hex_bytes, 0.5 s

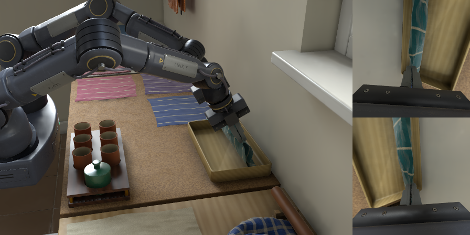R 176 573 999, 46 88 9, 87 -47 16, 2. L 142 572 1175, 46 88 9, -87 47 -17, 2. Base. Camera 676, -1 45 89, 100 1 0

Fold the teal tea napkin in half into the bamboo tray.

7F96FD845901800801FFF80790D84E6ED7FD800FFF800800800
